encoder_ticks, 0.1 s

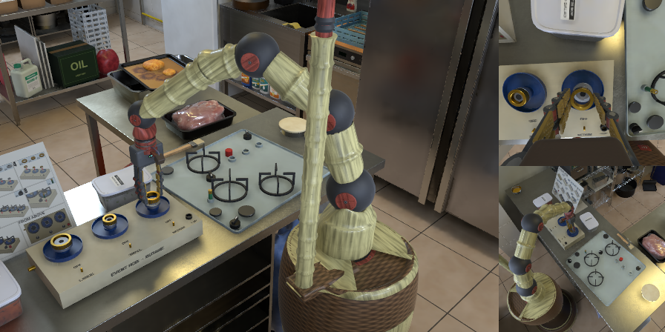R joints -36 19 28 81 0 51 28, 532 367 1013, 0 0 -100, 14 -99 0, 48. Torso joints 254. Camera -733 832 1960, 70 -46 -54, -55 -84 1
1638,2260,2372,2974,2049,2627,2367,48,254

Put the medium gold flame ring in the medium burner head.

1639,2263,2370,2970,2049,2628,2366,40,254
